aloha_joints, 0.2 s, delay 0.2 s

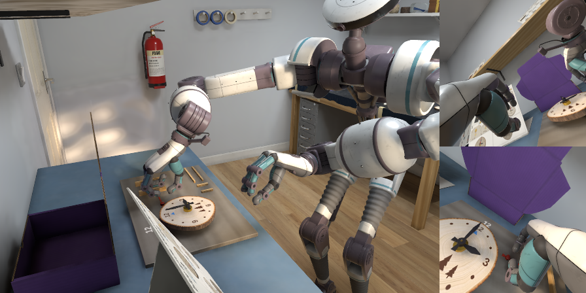R joints 102 52 -77 109 43 -84 77, 786 -251 44, 0 0 -100, 93 -36 0, 8, tips 24 38 133, 27 79 135, 9 54 93. L joints -52 143 54 132 -20 -91 117, 702 36 127, 81 -10 -58, -57 8 -82, 31, tips 21 -32 153, 30 -83 155, 6 -84 154. Torso joints 386. Base. Camera 1281 524 551, -64 -67 -37, -72 70 -2
[-0.914, 2.492, 0.934, 2.311, -0.354, -1.595, 2.034, 0.26, 0.021, -0.032, 0.153, 0.030, -0.083, 0.155, 0.006, -0.084, 0.154, 1.788, 0.913, -1.335, 1.901, 0.746, -1.463, 1.351, 0.07, 0.024, 0.038, 0.133, 0.027, 0.079, 0.135, 0.009, 0.054, 0.093, 0.386, 0.000, 0.000, 0.000]

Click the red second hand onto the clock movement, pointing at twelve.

[-0.915, 2.493, 0.934, 2.310, -0.354, -1.596, 2.034, 0.26, 0.021, -0.032, 0.153, 0.030, -0.083, 0.154, 0.006, -0.084, 0.155, 1.782, 0.920, -1.335, 1.898, 0.743, -1.449, 1.339, 0.07, 0.024, 0.038, 0.133, 0.027, 0.079, 0.135, 0.009, 0.054, 0.093, 0.386, 0.000, 0.000, -0.001]
